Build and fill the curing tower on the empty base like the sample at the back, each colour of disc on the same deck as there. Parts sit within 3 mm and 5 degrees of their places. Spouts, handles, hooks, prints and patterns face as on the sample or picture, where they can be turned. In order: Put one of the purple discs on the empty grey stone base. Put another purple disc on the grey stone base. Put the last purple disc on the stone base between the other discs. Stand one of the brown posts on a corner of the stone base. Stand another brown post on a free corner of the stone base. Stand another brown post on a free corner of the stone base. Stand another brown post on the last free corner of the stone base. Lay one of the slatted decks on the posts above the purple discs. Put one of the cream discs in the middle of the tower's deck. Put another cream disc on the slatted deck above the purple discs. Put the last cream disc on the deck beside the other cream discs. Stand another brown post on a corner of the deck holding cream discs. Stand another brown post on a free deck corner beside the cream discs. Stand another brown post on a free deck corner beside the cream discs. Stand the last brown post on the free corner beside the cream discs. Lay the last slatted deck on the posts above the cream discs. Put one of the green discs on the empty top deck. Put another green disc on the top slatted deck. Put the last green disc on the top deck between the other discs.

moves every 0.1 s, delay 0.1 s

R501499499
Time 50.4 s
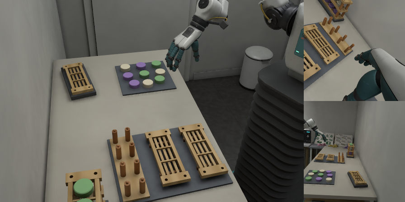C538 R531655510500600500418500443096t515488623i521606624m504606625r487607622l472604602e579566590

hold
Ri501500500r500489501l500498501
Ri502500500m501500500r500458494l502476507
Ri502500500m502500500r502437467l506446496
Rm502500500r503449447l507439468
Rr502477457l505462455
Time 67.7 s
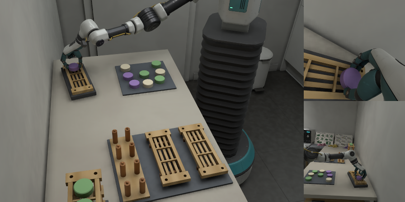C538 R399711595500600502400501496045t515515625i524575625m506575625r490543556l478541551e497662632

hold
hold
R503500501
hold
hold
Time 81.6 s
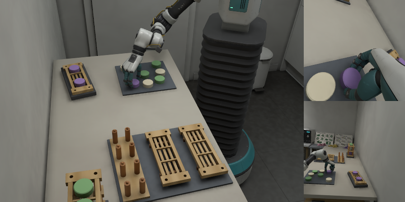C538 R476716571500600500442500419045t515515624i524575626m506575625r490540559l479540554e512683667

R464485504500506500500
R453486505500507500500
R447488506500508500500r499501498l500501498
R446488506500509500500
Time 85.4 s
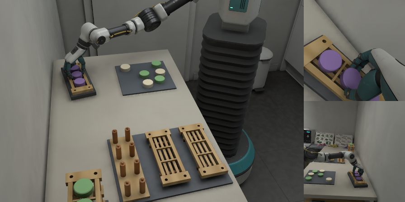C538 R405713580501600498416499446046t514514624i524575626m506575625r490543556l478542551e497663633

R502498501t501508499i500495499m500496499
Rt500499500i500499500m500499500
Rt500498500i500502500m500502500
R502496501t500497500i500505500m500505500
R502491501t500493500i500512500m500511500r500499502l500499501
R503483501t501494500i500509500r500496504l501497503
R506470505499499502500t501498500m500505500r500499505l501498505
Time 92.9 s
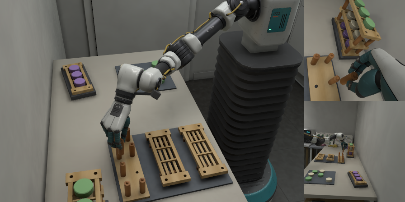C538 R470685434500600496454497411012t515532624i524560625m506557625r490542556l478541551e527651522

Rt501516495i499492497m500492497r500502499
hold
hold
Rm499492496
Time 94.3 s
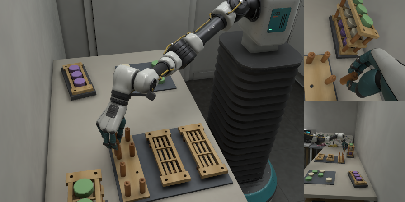C538 R469686434500600496454497411011t515532624i524559625m506556625r490543555l478542550e528650522

B501498473
B501497462
B501496453
B501495444
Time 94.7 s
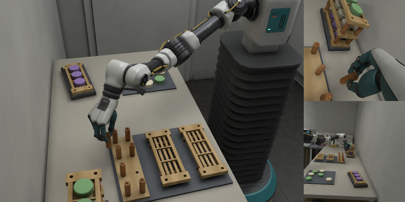C538 R456686448500600497446497416011t515532624i524559625m506556625r490543555l478542550e521650532

B502495437
B502495429
B502494423
B502493420
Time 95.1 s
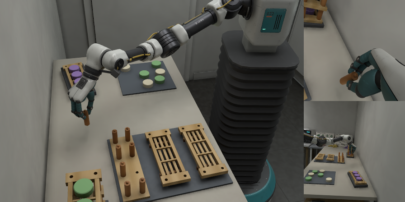C538 R431686483499600497431497427011t515532624i524559625m506556625r490543555l478542550e510650554

B502493419
B502494417
B502494418
B502494421
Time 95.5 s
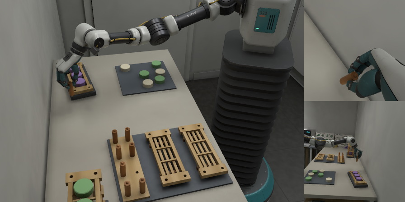C538 R409686532498600497416497446011t515532624i524559625m506556625r490543555l478542550e504650582

B501494424
B501494430
B501495437
B502496445
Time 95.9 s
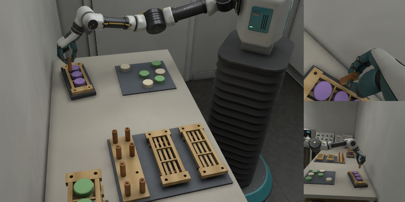C538 R401686579498600497406497465011t515532624i524559625m506556625r490543555l478542550e504650607

B501497455
B501497466
B501498476
B501499487
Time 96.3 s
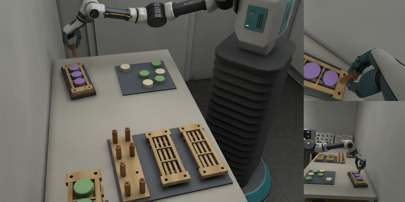C538 R401686607497600498403497476011t515532624i524559625m506556625r490543555l478542550e506650620

hold
hold
hold
hold
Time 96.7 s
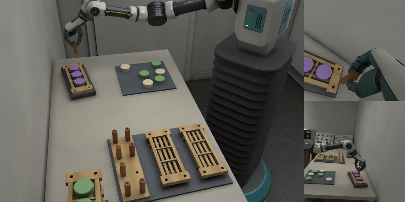C538 R401686610497600498403497478011t515532624i524559625m506556625r490543555l478542550e506650621

hold
R504504501
R505510501
R507519501501500501500
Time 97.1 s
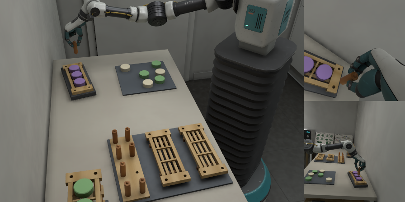C538 R402688610497600498403497478011t515532624i524559625m506556625r490543555l478542550e506651622

R507524501
R506523501
R504517501
R503508500
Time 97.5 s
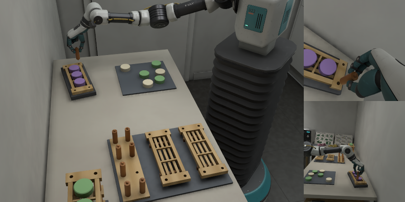C538 R403697610496600499403496478011t515532624i524559625m506556625r490543555l478542550e508655624

hold
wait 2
Rt500516495i498491497
R503499500
R503503500
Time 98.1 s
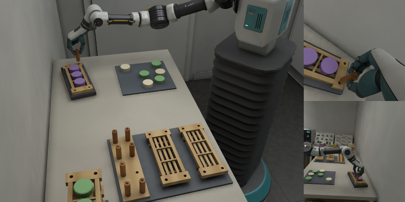C538 R403698610496600499403496478011t515532624i524559625m506556625r490543555l478542550e508655623

R503508500
R503509501
R503508501
R503506500
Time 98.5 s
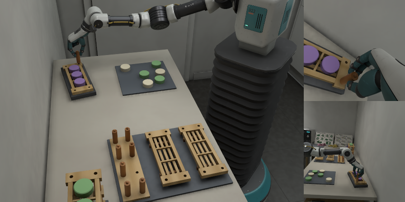C538 R403702610496600499403496478011t515532624i524559625m506556625r490543555l478542550e509656622

R503505500
hold
R503499500
hold
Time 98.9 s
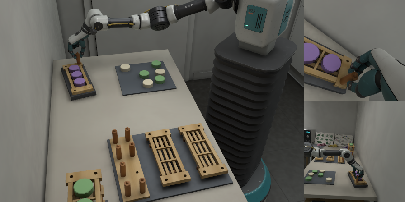C538 R403704610496600499403496478011t515532624i524559625m506556625r490543555l478542550e509657622

hold
Rt501508498i499496499m500496499
R503498500t501500500i500499500m500499500
Rt500498500i500502500m500502500
R503497500t500496500i500504500m500504500
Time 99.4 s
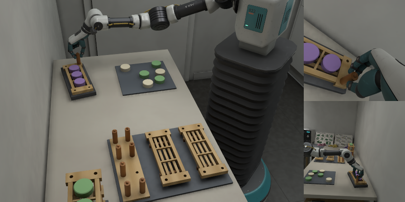C538 R403704611496600499403496478014t515530624i524560625m506557626r490543555l478542550e509656622

R503489500t500490500i500511500m500515500r500499502l500499501
R503479499t500488500i500513500m500517499r500496504l501498505
R505473495t500494500i500509500m500512499r500499505l500498504
R509475489500498500500m500504500r500499503l501498506
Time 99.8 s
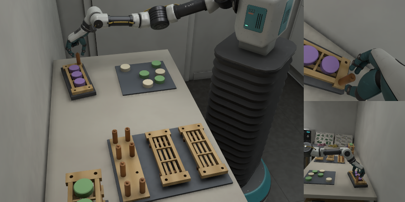C538 R403698610496600499403496478039t515519624i524573625m506573625r490540559l478540554e509656624

R517482475500494500500i499500500r500501505
R524490461500491500500l501500504
R529495451500489500500l500500502
R530497447499488500500r500500502
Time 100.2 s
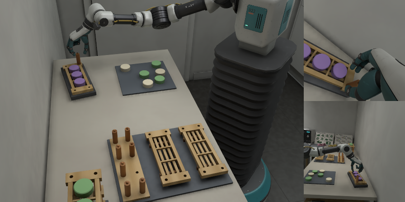C538 R410694597496600499405496468038t515520624i523573625m506574625r490541564l479539559e511659628

R530498446499487500500l500500501
R530498447499488500500r500499501
R530497447500488500500r500499501
R530497447500488500500
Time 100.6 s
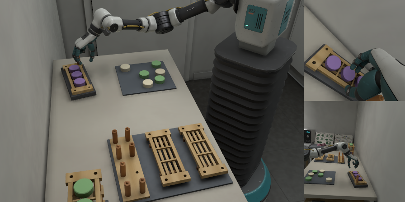C538 R421694576496600498412496453038t515520624i523573625m506574625r490541566l479539560e514666625

R530497446500487500500
R530498446499487500500
R530498446499487500500
R530497447500488500500
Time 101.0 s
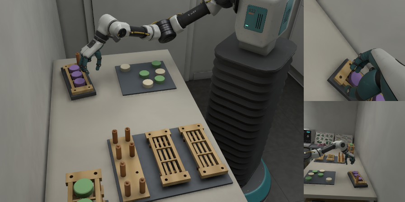C538 R433694555497600496421495439038t515520624i523573625m506574625r490540566l479539560e517672613

R530497447500488500500
R530497447500488500500
R530498447500488500500
R530497448500488500500
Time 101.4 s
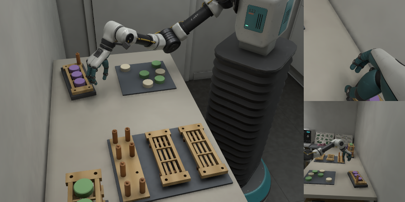C538 R444693534497600496432496427038t515520624i523573625m506574625r490540566l479539560e521677596

R530497447499488500500
R530497447499487501500
R530498447500488501500
R530498447500488500500
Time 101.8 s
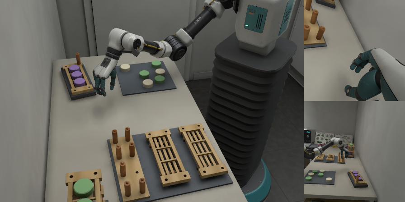C538 R455693514497600496445495416038t515520624i523573625m506574625r490540566l479539560e528677579

R530497448500488500500
R530497448500487500500
R530497447499488501500
R529497448499488501500
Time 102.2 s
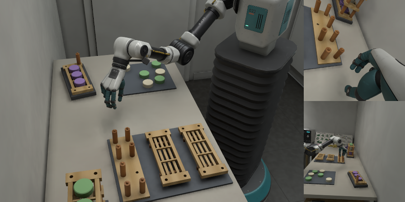C538 R466693493498600495460495409038t515520624i523573625m506574625r490540566l479539560e534672564

R528499451500489500500
R526500455500490500500
R519506469500493500500
R511510483499496501500
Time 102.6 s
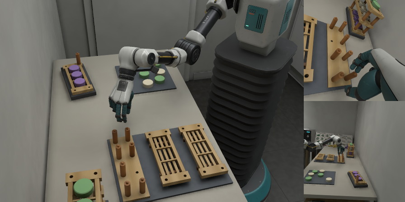C538 R476694475499600495473495404038t515520624i523573625m506574625r490540566l479539560e538664553

R505509495
R502503499
R501498500500500500500
hold
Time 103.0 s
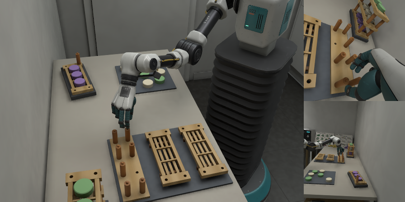C538 R476696474498600495474494404038t515520624i523573625m506574625r490540566l479539560e539665552

R502498500
R501503500t500505500i500496500m500495500
R499511500
R499518500t500505500i500496500m500495500
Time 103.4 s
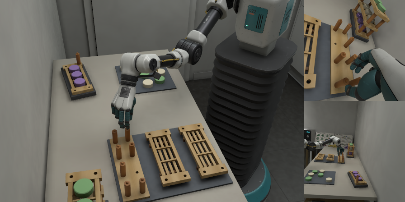C538 R476698474499600495474495404031t515524624i523570625m506570626r490540566l479539560e539664552

R499521501t500504500i500496500m500495500
R501520501t500504500i500496500m500495500
R501519501t500504500i500496500m500495500
R502514500t500504500i500496500m500494500
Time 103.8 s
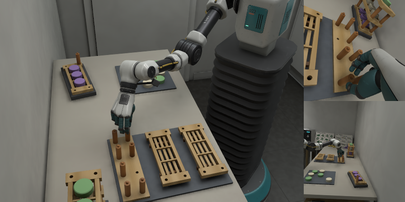C538 R475707474499600495474495404022t515528624i523565625m506564626r490540566l479539560e539666553

R502507500t500504500i500496500m500495500
Rt500504500i500495500m500494500
Rt499500500i500495500m500499500
Ri500495500
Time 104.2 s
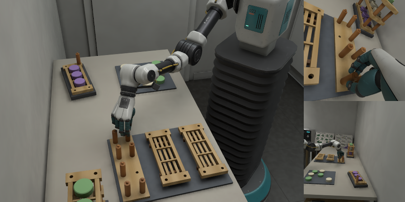C538 R475709474499600495474495404015t515530625i524561626m506560626r490540566l479539560e539666553

Rt500506498i500499499m500497498
Rt502514496i499498498m500493497r500500498l500500498
Rt502515496i499497498m500493497r500500497l501500497
Ri499495498
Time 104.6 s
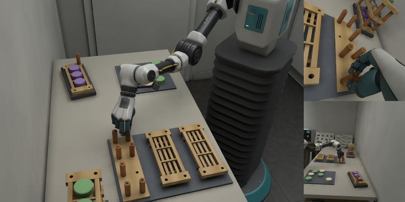C538 R475709474499600495474495404013t516532624i523561625m506559625r490540564l479539558e539666553

Rm500493497r500500497l501501497
Ri499494498m500492497r500500497
R501498501l500500498
R500498501t501513496r500500497l500500498
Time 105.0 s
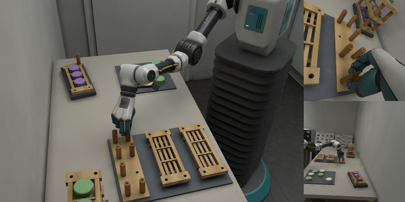C538 R475709474499600495474495404013t516532624i524560625m507559626r490540561l479540555e539666553

Rt501514496l500500498
Rr500501497l500501498
Ri499494498l500501498
Rm499491496
R502497500t501515495i499493498r499501499l500501498
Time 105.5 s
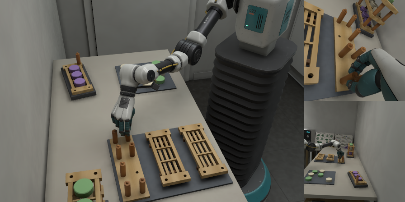C538 R475709474499600495474495404013t516532624i524560625m507559626r490541557l479541552e539666553

R502491500
R501485501t501516495
R496478508r500501499
R491476518500501500500
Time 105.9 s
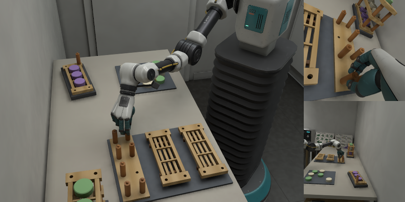C538 R475706474499600495474495404012t516533624i524560625m506559626r490542557l478542551e538666554

R482479533500502500500t501516495i498492498r500501499
R476485544500503500500m499490496
R471491550500504501500
R471494550500504501500
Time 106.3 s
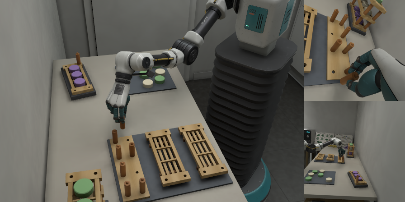C538 R467699487498600495471494404012t516533624i523560625m506559626r490543556l478542551e533670563

R471495551500504500500
R471494551500504500500
R471494551500504500500
R470495551501504501500
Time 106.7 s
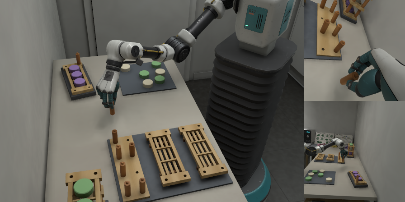C538 R455698507497600495466494406012t516533624i523560625m505558625r490543556l478542551e525673577

R470494551501504501500
R471494550500503501500t500517494i499492497m501492496
R471494551500503500500
R471495551500504500500
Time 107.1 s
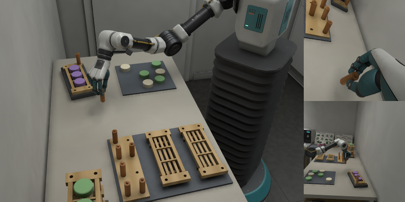C538 R443696527496600495462494408012t516533624i524560625m506558625r490543556l478542551e518670592

R471495551500504501500
R471494550500504501500
R473496548500504501500
R475498543500504501500
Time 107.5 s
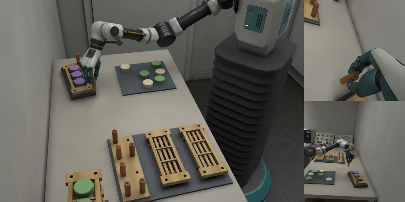C538 R431695546495600496457494410012t516533624i524560625m507559626r490543556l478542551e512665604

R484504530
R492508516
R498507506
R501503502
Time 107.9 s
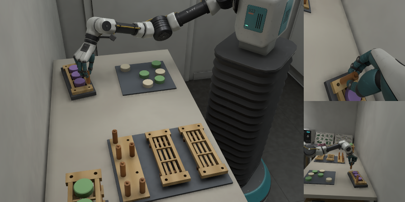C538 R424698557495600496454494411012t516533624i524560625m507559626r490543556l478542551e511663607

hold
hold
hold
R502503500500501499500
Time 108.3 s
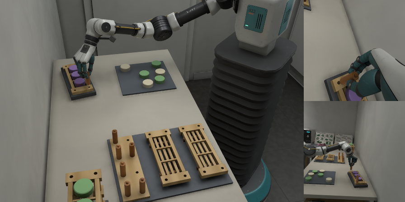C538 R424698557494600496454494411012t516533624i524560625m507559626r490543556l478542551e511663607

R503508501
R503509500499500499500
R502507501
R502505500
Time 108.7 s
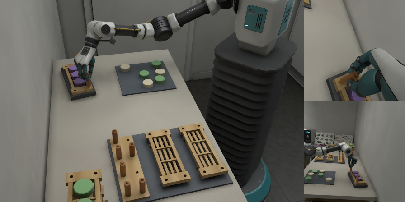C538 R424702557496600495454494411012t516533624i524560625m507559626r490543556l478542551e511664607

R502505500
hold
hold
hold
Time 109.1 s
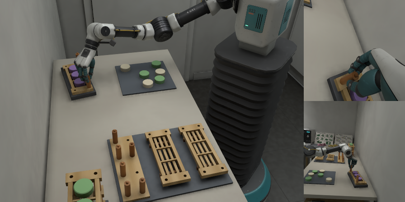C538 R424704557496600495454493411012t515533624i524560625m507559626r490543556l478542551e511664607

Rt501513496i498494498m499494497
R502497501t500504499i499498499m500498499
Rt500499500i500501500m500501500
R502496501t500497500i500503500m501503500
R502489500t500495500i500505500m500505500
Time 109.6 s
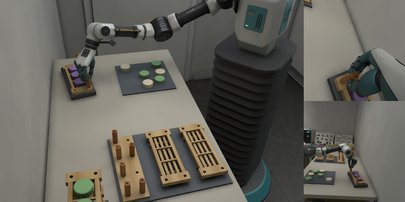C538 R424703557496600495454493411015t515531624i524561625m507560626r490543556l478542551e511664607

R503481499t500484500i501516500m500518499r500500503l500499504
R504475496500501500500t500487500i500513500m500515500r500499504l500499503
R506475490500502500500t500492500m500510500r500498507l501498506
R511481476500504500500r500499504l500500503
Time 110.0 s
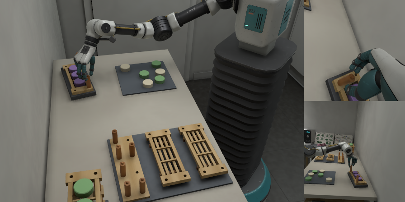C538 R425697556496600495453494412043t515518624i524575625m507576625r490542559l478541554e511663607

R517489462500506499500r500501504l500500503
R521495452500507499500r500500502l500500502
R522497447500508500500r500500502
R523498445500508500500
